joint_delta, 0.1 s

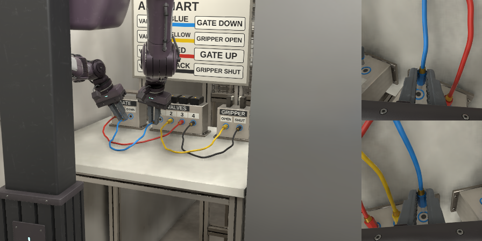R joints 24 -8 -18 57 -3 -61 30, 610 -32 60, 32 13 -94, 11 98 17, 13. L joints 26 -7 10 52 -28 -58 16, 626 96 59, 30 -39 -87, 9 92 -37, 13. Torso joints 946. Base. Camera -1032 -573 478, 94 25 -24, 26 -97 1

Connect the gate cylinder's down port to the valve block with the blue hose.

R505499502493499502500487 L507501499489503504499487
